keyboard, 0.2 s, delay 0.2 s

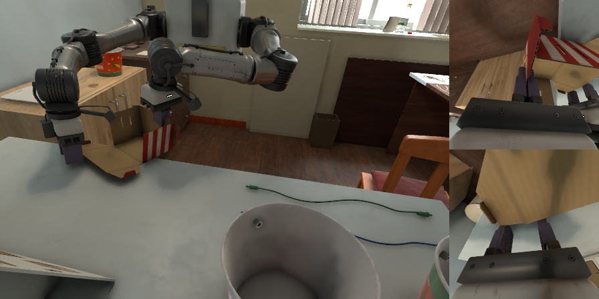R -371 369 554, -6 100 -7, 63 -2 -78, 45. L -162 309 650, -16 98 13, -63 0 -78, 1. Base. Camera 1250, 2 52 85, 100 -5 0

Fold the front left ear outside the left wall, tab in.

R> d6 r17 w13 e6 l3
